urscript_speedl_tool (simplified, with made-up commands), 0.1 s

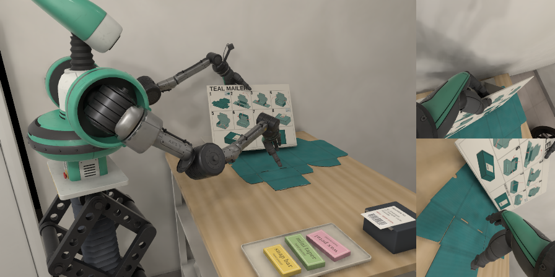R 235 549 1227, 37 93 4, -9 -1 100, 96, tips 15 -12 123, 21 106 124, 4 106 126, -13 107 121, -28 104 102. L 168 339 1558, 80 56 -23, 11 -51 -85, 0, tips 15 -39 124, 19 -51 125, 5 -51 123, -13 -48 120, -27 -50 110. Base. Camera 624, -2 35 94, 100 5 0

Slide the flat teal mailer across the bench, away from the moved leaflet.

right: speedl(in_tool([0.068, 0.114, 0.112, -0.01, -0.14, 0.09]), a=5)
right: rq_move(1)
right: set_thumb([0.000, 0.000, 0.000])
right: set_index([0.000, 0.000, 0.000])
right: set_middle([0.000, 0.000, 0.000])
right: set_ring([0.000, 0.000, 0.000])
right: set_little([0.000, 0.000, 0.000])
left: speedl(in_tool([0.000, 0.000, 0.000, 0.00, 0.00, 0.00]), a=5)
left: rq_move(255)
left: set_thumb([0.000, 0.000, 0.000])
left: set_index([0.000, 0.000, 0.000])
left: set_middle([0.000, 0.000, 0.000])
left: set_ring([0.000, 0.000, 0.000])
left: set_little([0.000, 0.000, 0.000])
set_base([0.000, 0.000, 0.00])
